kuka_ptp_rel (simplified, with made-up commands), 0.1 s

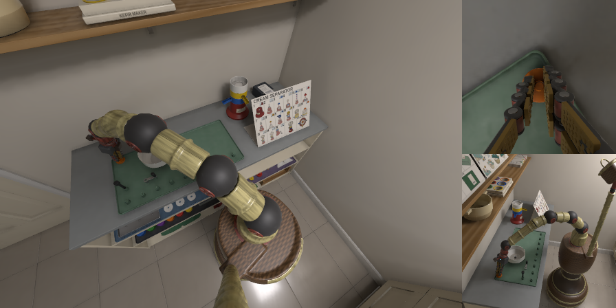R joints -21 46 19 56 12 41 148, 807 346 41, 24 24 -94, 72 -70 0, 12. Torso joints 139. Base. Camera 32 150 816, 40 -35 -85, -66 -75 1

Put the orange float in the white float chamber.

PTP_REL {A1 0.04, A2 -0.64, A3 -0.22, A4 0.21, A5 -0.10, A6 0.63, A7 0.13}
GRIP(0.0)
